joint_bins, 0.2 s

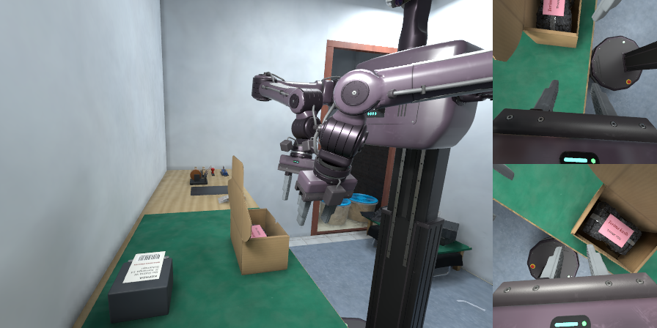R joints 95 32 -107 120 -72 -15 -27, 408 -78 229, 20 5 -98, 39 -92 3, 38. L joints 85 37 -96 99 -67 9 49, 456 54 230, -10 -35 -93, -97 24 1, 52. Torso joints 863. Base. Camera 822 403 442, -46 -87 -18, -88 47 3

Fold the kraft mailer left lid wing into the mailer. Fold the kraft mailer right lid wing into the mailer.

140 133 117 135 131 129 160 81 135 108 128 87 123 151 108 82 129 128 128 128
